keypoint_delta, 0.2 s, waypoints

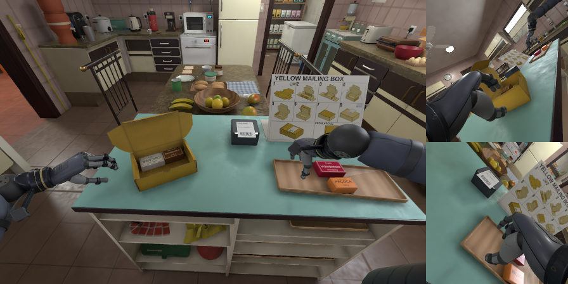R 283 435 400, 8 100 2, -7 -2 100, 46, tips 15 5 125, 15 89 125, 6 43 74, -10 40 66, -21 39 59. L -340 444 374, 59 70 40, -61 71 -36, 45, tips 15 -17 125, 24 -77 125, 6 -77 126, -10 -41 66, -21 -39 60. Base. Head -19 40. Camera 534, 0 64 77, 100 0 0

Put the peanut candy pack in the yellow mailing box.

R555502496496500491503501501t500499500i500500500m500500500r500500499l500500500 L500500500503497501498504498t500500500i500500500m500500500r500500499l500500499 B500500500
